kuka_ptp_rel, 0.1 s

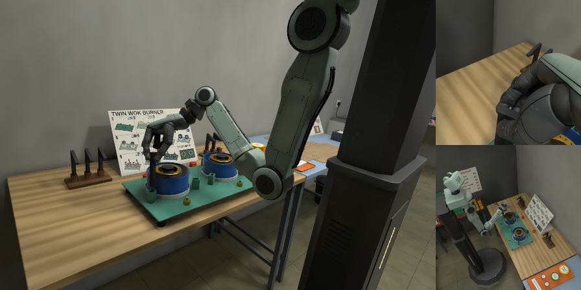R joints -9 1 130 35 -98 4, 443 223 203, -24 41 -88, 86 50 -1, 6, tips 18 43 148, 31 68 150, 7 69 149, -13 52 67. Torso joints 675. Base. Camera -247 589 503, 70 -65 -30, -66 -75 10

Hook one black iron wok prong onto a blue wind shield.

PTP_REL {A1 -0.01, A2 -0.72, A3 -0.59, A4 -0.39, A5 1.30, A6 -0.21}
GRIP(0.0)
